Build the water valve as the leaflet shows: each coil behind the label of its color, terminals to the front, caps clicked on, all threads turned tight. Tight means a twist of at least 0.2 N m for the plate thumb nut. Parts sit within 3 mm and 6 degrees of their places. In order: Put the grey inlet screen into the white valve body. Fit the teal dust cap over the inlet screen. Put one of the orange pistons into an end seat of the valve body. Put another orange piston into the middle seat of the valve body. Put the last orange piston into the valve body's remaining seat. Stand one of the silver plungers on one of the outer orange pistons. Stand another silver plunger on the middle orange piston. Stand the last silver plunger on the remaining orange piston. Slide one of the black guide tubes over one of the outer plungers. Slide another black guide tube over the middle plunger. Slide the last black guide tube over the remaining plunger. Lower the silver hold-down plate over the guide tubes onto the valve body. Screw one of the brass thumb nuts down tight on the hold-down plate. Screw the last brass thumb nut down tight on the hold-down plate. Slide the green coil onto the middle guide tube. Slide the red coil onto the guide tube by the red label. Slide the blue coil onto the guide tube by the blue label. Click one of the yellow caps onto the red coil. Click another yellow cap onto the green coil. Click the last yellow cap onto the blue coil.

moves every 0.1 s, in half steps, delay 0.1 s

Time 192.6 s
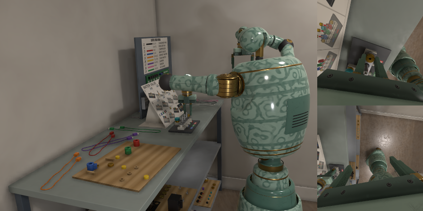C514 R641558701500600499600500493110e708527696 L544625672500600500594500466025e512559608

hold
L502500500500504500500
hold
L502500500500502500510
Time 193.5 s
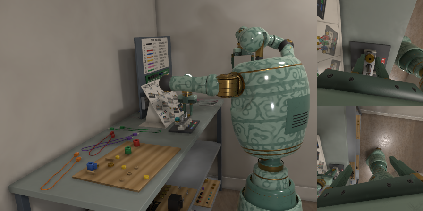C514 R641558701500600499600500493110e708527696 L544625672500600500587500451031e512560608

L500480498
L499458496
L489438485500498500500
L478432470500494500510
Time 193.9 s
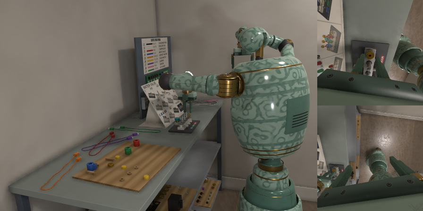C514 R641558701500600499600500493110e708527696 L544619671500600500587500452031e512557608

L459452447500492500500
L444482427500492500500
L435500419500492500500
L435506419498490500500
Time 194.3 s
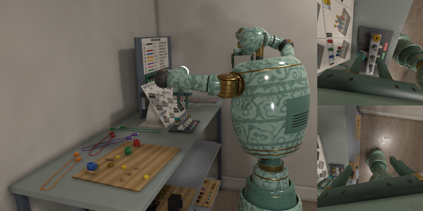C514 R641558701500600499600500493110e708527696 L534611659500600501590501457041e507552595

L435510419498490500500
L436510417498490500500
L436510417498490500500
L435510419500490502500
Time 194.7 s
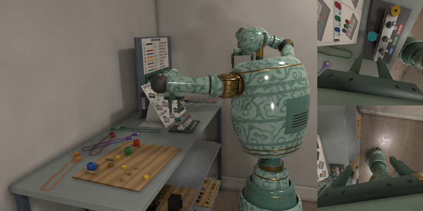C514 R641558701500600499600500493110e708527696 L520613642500600500593500463041e502555574

L435510419500490502500
L436510417498490500500
L438510417498490500500
L437510419500490502500
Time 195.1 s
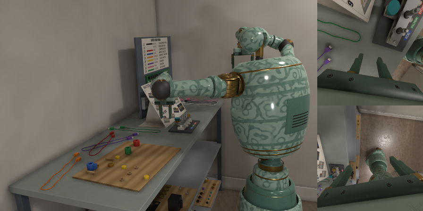C514 R641558701500600499600500493110e708527696 L506615624501600500596500470041e503558554

L437508419500492502500
L437508419498492500500
L437510419498490500500
L437510419500490502500
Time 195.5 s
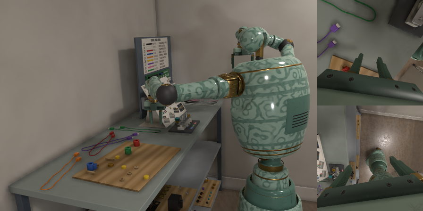C514 R641558701500600499600500493110e708527696 L492617606501600500597499477041e508561537

L437508419500490502500
L437508419500490500500
Re500500500 L437508421500490500500e522512468
L437508421500490502500
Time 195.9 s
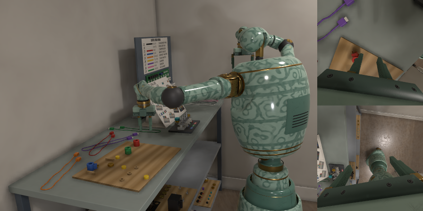C514 R641558701500600499600500493110e708527696 L478619589501600501599499484041e514562527

L437508421500490502500
L439508421500492502500
L447508432500492502500
L458512445498494501500
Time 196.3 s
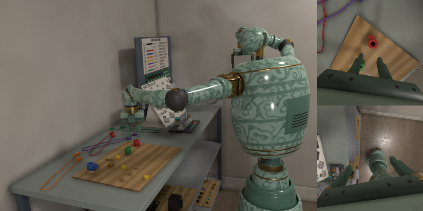C514 R641558701500600499600500493110e708527696 L465621572501600501600500491041e517564522

L472516464498496501500
L484518482500496502500
L494512492
hold
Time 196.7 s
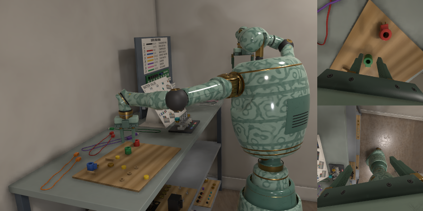C514 R641558701500600499600500493110e708527696 L459625565500600500600500494041e517564521

hold
hold
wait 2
B497504500
B492510500
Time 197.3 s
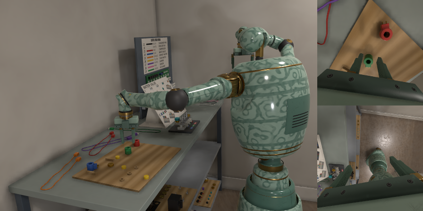C514 R641558701500600499600500493110e708527696 L459625565500600500600500494041e517564521

B488516500
B483522501
B479528501
B477531500
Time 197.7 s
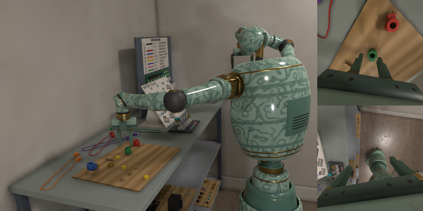C514 R638558693500600499600500493110e705527688 L456625557500600500600500494041e514564513

B475533500
B474534500
B475533501
B478530501
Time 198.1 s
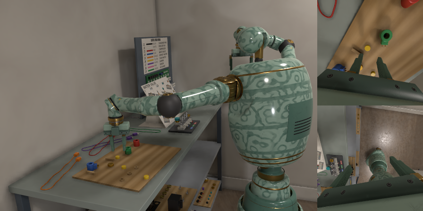C514 R631558676500600499600500493110e698527672 L450625540500600500600500494041e508564497

B481525500
B485520500
B489514500
B494507500
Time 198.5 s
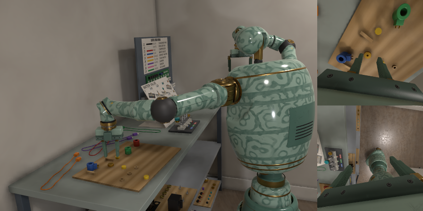C514 R625558663500600499600500493110e693527659 L444625527500600500600500495041e502564484

hold
hold
hold
hold
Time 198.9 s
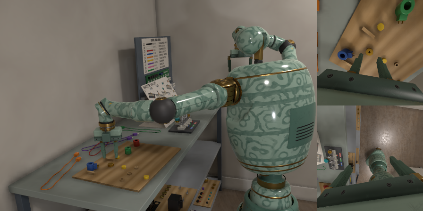C514 R625558661500600499600500493110e692527657 L444625525500600500600500495041e502564481

hold
hold
L497514503
L495532505500502500500
